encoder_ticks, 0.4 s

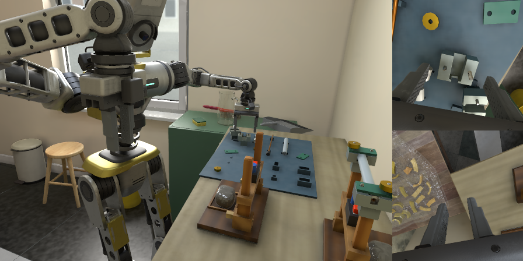R joints 139 60 -117 98 -65 104 -157, 403 -329 342, 0 0 -100, -20 98 0, 29. L joints 113 119 -115 116 -102 90 -64, 223 515 91, 0 0 -100, -89 -45 0, 81. Torso joints 465. Base. Camera 790 -615 532, -57 75 -34, 79 61 2
3627,2736,719,3161,1303,3226,262,29,3330,3402,742,3366,892,3077,1316,81,465,0,0,2048

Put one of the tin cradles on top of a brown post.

3627,2736,719,3161,1303,3226,262,29,3320,3395,678,3348,868,3005,1317,81,465,0,0,2048
